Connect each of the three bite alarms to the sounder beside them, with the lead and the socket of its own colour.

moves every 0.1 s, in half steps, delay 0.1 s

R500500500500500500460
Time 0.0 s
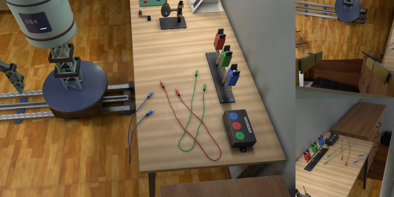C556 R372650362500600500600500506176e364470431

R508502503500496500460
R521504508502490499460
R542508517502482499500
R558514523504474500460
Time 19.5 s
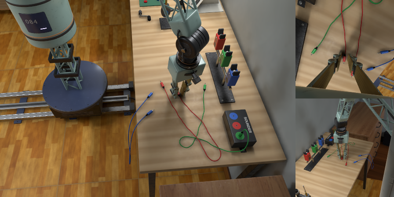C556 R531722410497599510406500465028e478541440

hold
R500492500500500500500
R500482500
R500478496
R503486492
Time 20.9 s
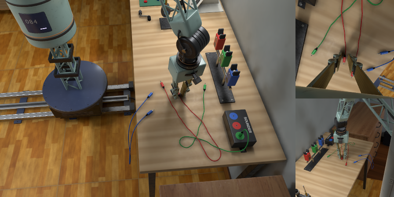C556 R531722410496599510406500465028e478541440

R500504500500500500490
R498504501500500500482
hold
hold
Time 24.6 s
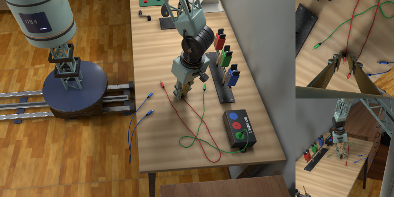C556 R533722409494599509417500444028e480543441

R502504499500500500490
R500502500500500500480
hold
hold
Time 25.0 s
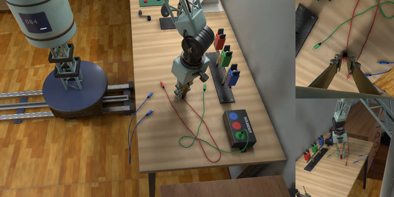C556 R533722410494599508417500444018e480543441

hold
hold
R502496499
R501480497
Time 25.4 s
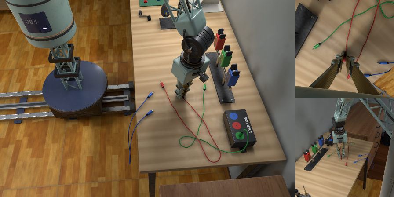C556 R533722410494599508417500444010e480543441

R504460494497498499500
R510442487491494495500
R516440482485488491500
R521452478479482487500
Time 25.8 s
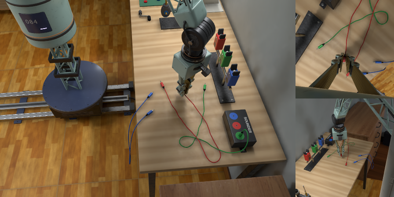C556 R535713407497600504419500441010e478537443

R524470474476480484500
R524480474474478481500
R526478476475476478500
R526478476478478475500
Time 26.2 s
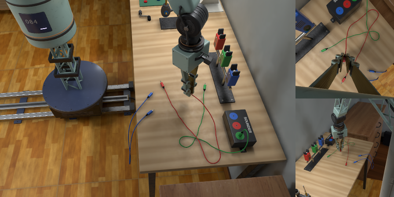C556 R540706402510599488429499429010e475527448

R526476474480478474500
R525476472482478473500
R528478473484478472500
R528478473486478471500
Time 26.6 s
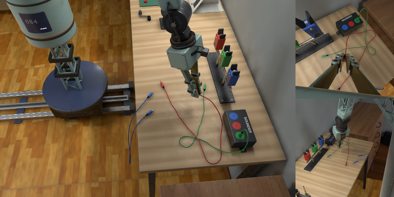C556 R546701396532592478442500418010e471521448

R529478470488478468500
R529478470490478467500
R530482469492478466500
R531482467493480464500
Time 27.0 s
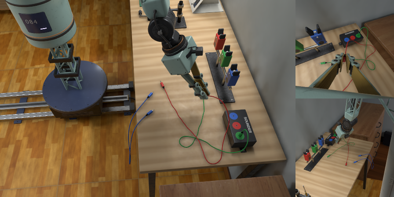C556 R552696390554581477456504410010e467521441

R532482464493480464500
R534484463495480463500
R535486461494480461500
R536486458494480461500
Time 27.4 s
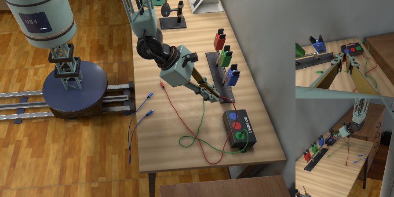C556 R560692383574565483471508405010e463528430

R538488457494480461500
R541490454494482461500
R543494453494482461500
R543496453492482460500
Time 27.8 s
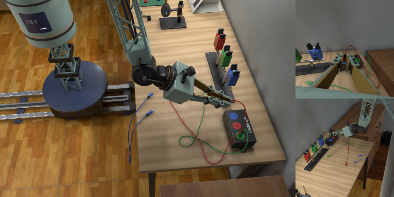C556 R569689375590543493487510401010e460542417

R539496453490482463500
R536496456489484464500
R530498463488486468500
R521500473492492475500
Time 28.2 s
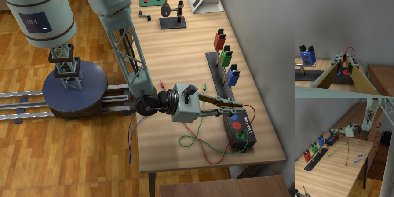C556 R577688366598520504504504400010e458564406

R513500484496496485500
R507500491497500493500
hold
R501500497499500498500
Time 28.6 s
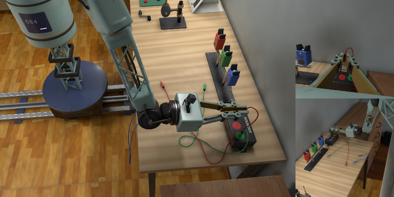C556 R580688363599511508508500400010e458576402

hold
hold
hold
R499516498
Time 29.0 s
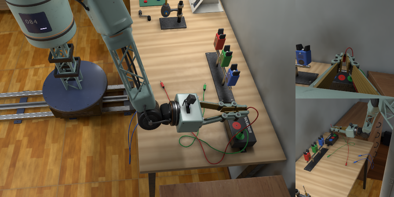C556 R580687363599510508508500400010e458577402

R500532500
R500552500499502498500
R500562500
R499562498501502497500
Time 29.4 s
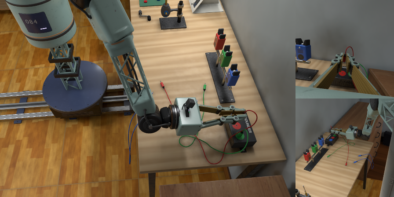C556 R580696363599510508508500400010e458583402

R500552500
R498534501
R498522501
R500514500
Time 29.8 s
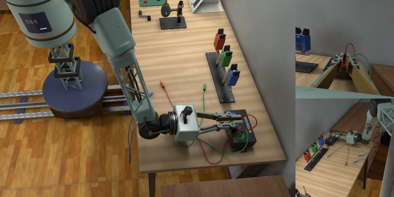C556 R580705363599509507507500400010e459594401

R502514499
R500510500
hold
hold
